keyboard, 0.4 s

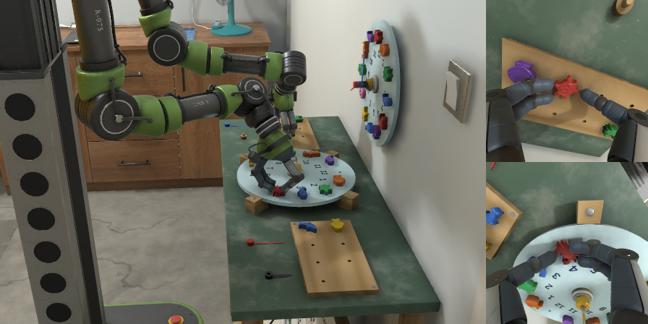R 75 683 1223, 6 100 -4, -79 7 61, 22, tips 0 -23 128, 12 12 130, -12 21 129. L 110 706 1612, 0 100 0, -31 0 95, 36, tips 0 27 130, 12 -26 131, -12 -26 131. Base. Camera 728, 0 44 90, 100 1 0

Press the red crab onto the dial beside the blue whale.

R> r4 x15 L> x1
